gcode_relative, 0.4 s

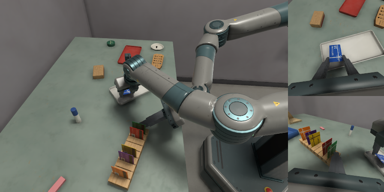R 721 278 46, 78 35 -52, 41 -91 0, 0. L 838 98 34, 28 -34 -90, -77 -63 0, 54. Camera 638 626 604, 14 -67 -73, -97 -22 2

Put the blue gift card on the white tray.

T1 G91 G1 X-0.1 Y0.3 Z0.0
T2 G91 G1 X-1.1 Y2.0 Z-4.2 A0.0 B0.0 C0.0 S48.4
